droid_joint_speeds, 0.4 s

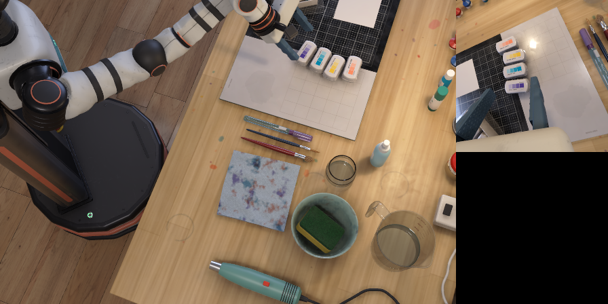R joints 68 -9 44 -34 -91 -129, 647 -237 96, 39 -46 -80, -77 -64 0, 76. Torso joints 574. Camera 302 -843 1351, 7 33 -94, 91 -41 -8

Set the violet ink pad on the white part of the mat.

[0.01, -0.04, -0.12, -0.04, 0.08, 0.08, 0.20, 0.000]
